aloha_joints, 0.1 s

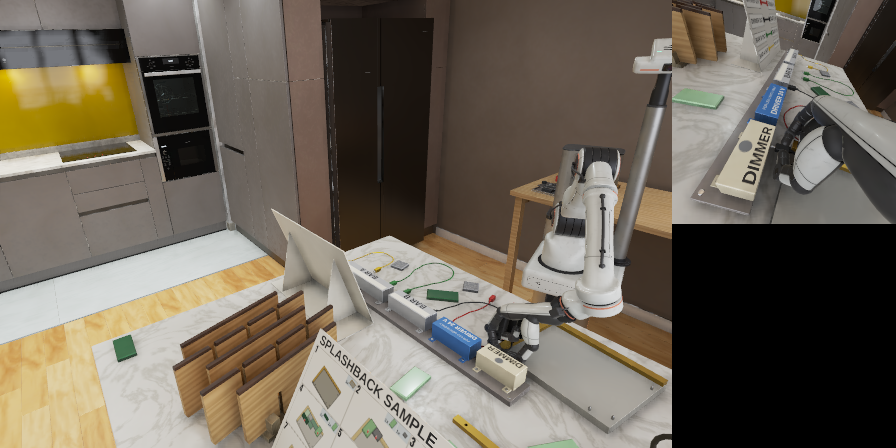R joints -14 37 88 -70 87 129, 692 -32 26, 31 -18 -93, -40 -92 4, 1, tips 23 50 155, 26 79 158, 9 64 89, -15 62 79, -32 59 72. Torso joints 491. Base. Camera 1623 164 795, -72 -57 -40, -60 80 -4
[-0.239, 0.644, 1.535, -1.228, 1.523, 2.255, 0.00, 0.023, 0.050, 0.155, 0.026, 0.079, 0.158, 0.009, 0.064, 0.089, -0.015, 0.062, 0.079, -0.032, 0.059, 0.072, 0.491, 0.000, 0.000, 0.000]

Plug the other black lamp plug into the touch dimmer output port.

[-0.236, 0.651, 1.525, -1.229, 1.524, 2.249, 0.00, 0.025, 0.062, 0.150, 0.028, 0.067, 0.152, 0.009, 0.064, 0.089, -0.015, 0.062, 0.079, -0.031, 0.059, 0.072, 0.491, 0.000, 0.000, 0.000]
